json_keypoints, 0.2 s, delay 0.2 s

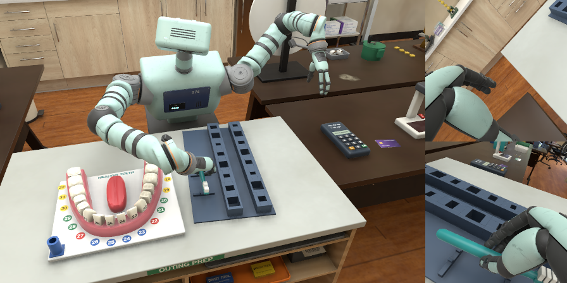R 588 -40 69, -50 5 -87, 8 100 0, 9, tips 12 28 104, 18 49 106, 3 50 105. L 417 414 221, 0 0 -100, -100 0 0, 81, tips 13 10 103, 18 -89 104, 3 -90 105. Base. Camera 1342 -210 733, -79 21 -58, 26 97 0
{"right": {"points": [647.6, -45.0, 173.2, 586.5, -54.0, 69.3, 588.9, -25.2, 69.4], "thumb": [12.1, 27.9, 104.4], "index": [17.8, 48.7, 105.8], "middle": [3.0, 50.0, 105.0]}, "left": {"points": [417.7, 414.3, 340.8, 366.9, 414.2, 221.1, 467.5, 414.2, 220.6], "thumb": [12.7, 10.3, 103.3], "index": [17.8, -89.0, 104.3], "middle": [3.5, -89.5, 105.2]}, "base": [0.0, 0.0, 0.000]}

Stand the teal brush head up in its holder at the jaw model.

{"right": {"points": [646.2, -65.7, 266.0, 594.4, -71.9, 157.5, 595.7, -51.9, 157.5], "thumb": [13.9, 44.9, 98.0], "index": [16.9, 36.2, 101.1], "middle": [3.3, 44.5, 102.7]}, "left": {"points": [417.4, 414.7, 340.7, 366.5, 414.5, 221.0, 467.1, 414.6, 220.5]}, "base": [0.0, 0.1, 0.000]}
